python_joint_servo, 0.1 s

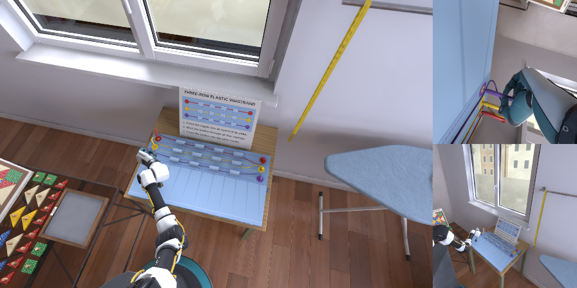R joints 22 16 68 40 -22 -99, 647 -384 52, 72 -53 -45, 60 80 1, 0, tips 17 36 106, 19 55 109, 7 45 63, -10 43 56, -22 42 51. Torso joints 359. Base. Camera -13 -364 1118, 40 -27 -88, -58 -81 -1
arm.servo_j([0.381, 0.282, 1.194, 0.695, -0.383, -1.732])
arm.gripper.move(0.000)
arm.move_thumb(0.017, 0.036, 0.106)
arm.move_index(0.019, 0.055, 0.109)
arm.move_middle(0.007, 0.045, 0.063)
arm.move_ring(-0.010, 0.043, 0.056)
arm.move_little(-0.022, 0.042, 0.051)
torso.move(0.359)
base.move(0.000, 0.000, 0.000)

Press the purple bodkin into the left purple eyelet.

arm.servo_j([0.384, 0.282, 1.166, 0.726, -0.376, -1.765])
arm.move_thumb(0.021, 0.056, 0.093)
arm.move_index(0.024, 0.035, 0.093)
arm.move_middle(0.007, 0.045, 0.062)
arm.move_ring(-0.010, 0.043, 0.055)
